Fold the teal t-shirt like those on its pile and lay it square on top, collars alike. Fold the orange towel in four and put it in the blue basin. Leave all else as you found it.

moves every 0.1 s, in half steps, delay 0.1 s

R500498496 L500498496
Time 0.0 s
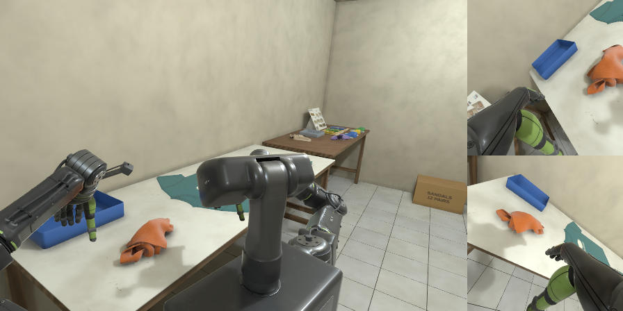C516 R501611469500600500427500568096t515488623i521606624m504606625r487607622l472604602e584601464 L407601417501600499572499431096t515512623i521394624m504394625r487393622l472396602e399581333

B500499500
B501496500
B503491501
R502498500 B504487501
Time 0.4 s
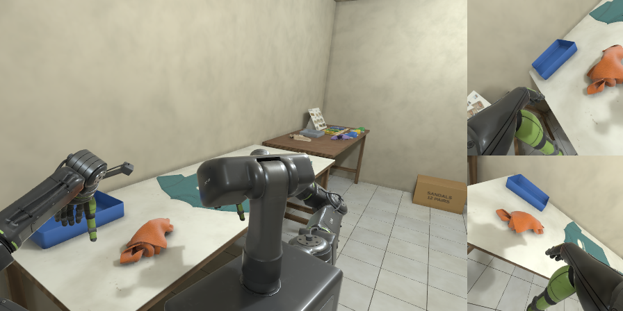C516 R501611469500600500427500568096t515488623i521606624m504606625r487607622l472604602e584601464 L407601417501600499572499431096t515512623i521394624m504394625r487393622l472396602e400581333

B505483502
B506478502
B508474502
B509471502
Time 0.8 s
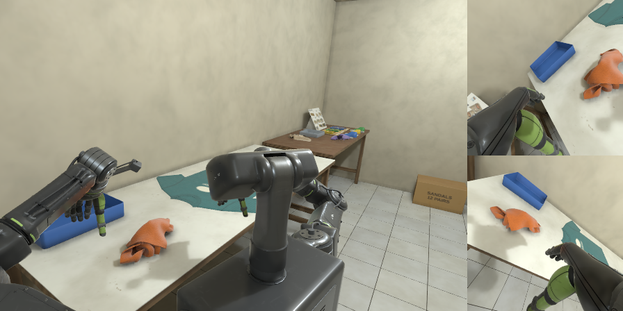C516 R505611477500600500427500568096t515488623i521606624m504606625r487607622l472604602e587601471 L411601425501600499573499431096t515512623i521394624m504394625r487393622l472396602e403581339

B510467503
B511463503
B512459504
B513456504
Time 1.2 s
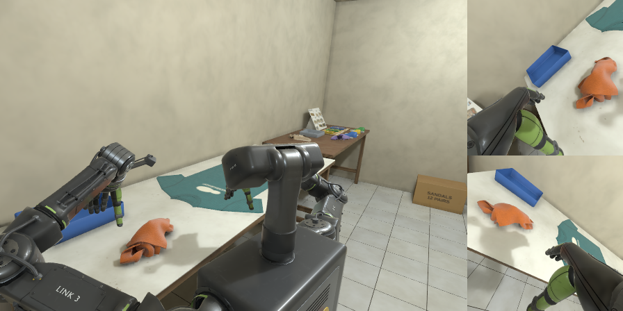C516 R511611491500600500426500567096t515488623i521606624m504606625r487607622l472604602e593601485 L417601438501600499573499432096t515512623i521394624m504394625r487393622l472396602e410581352

B514453504
B515450504
B516447505
B517444505
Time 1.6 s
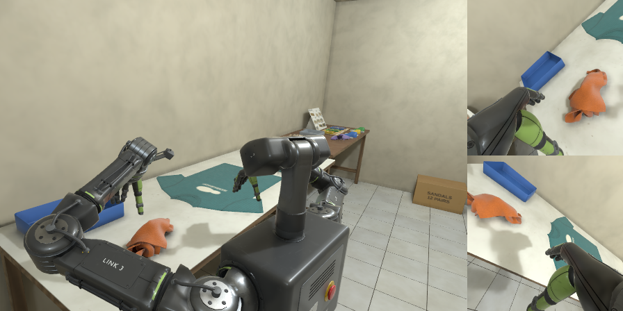C516 R519611510500600500425500566096t515488623i521606624m504606625r487607622l472604602e601601505 L426601456501600499574499433096t515512623i521394624m504394625r487393622l472396602e419581369

B518442505
B518440505
B518438505
B519436505
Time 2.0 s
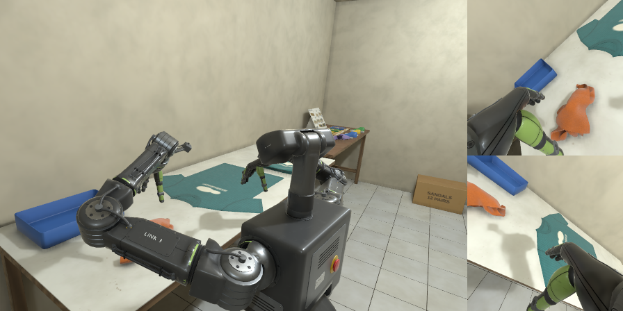C516 R528611535500600500424500565096t515488623i521606624m504606625r487607622l472604602e610601530 L436601479501600499575499434096t515512623i521394624m504394625r487393622l472396602e431581391

B520435506
B520433506
B520433506
B521432506
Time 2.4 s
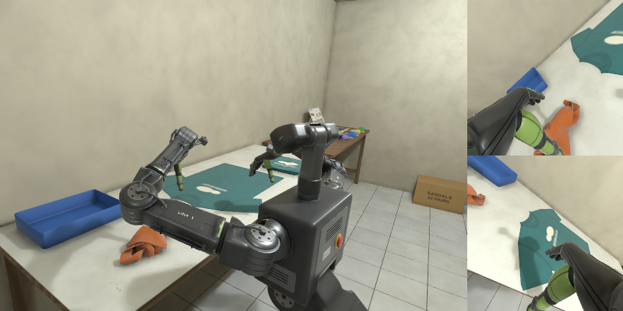C516 R540611565500600500423500564096t515488623i521606624m504606625r487607622l472604602e623601566 L449601508501600499577499436096t515512623i521394624m504394625r487393622l472396602e447581423

B521431506
B521432506
B521432506
B520433505
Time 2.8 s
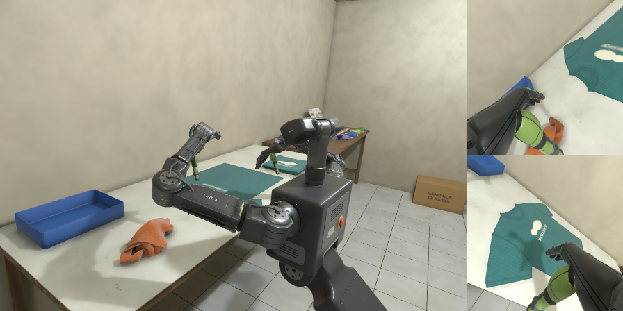C516 R549611590500600500422500562096t515488623i521606624m504606625r487607622l472604602e630601588 L459601532500600499578499437096t515512623i521394624m504394625r487393622l472396602e456581443

B520432505
B520433506
B520435506
B519437506
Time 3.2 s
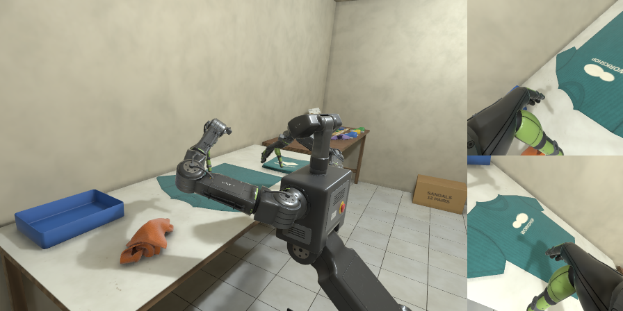C516 R558611618500600500421500561096t515488623i521606624m504606625r487607622l472604602e640601618 L469601558501600499579499438096t515512623i521394624m504394625r487393622l472396602e468581470

L498498496 B518438505
B518440505
B517443505
B516446505
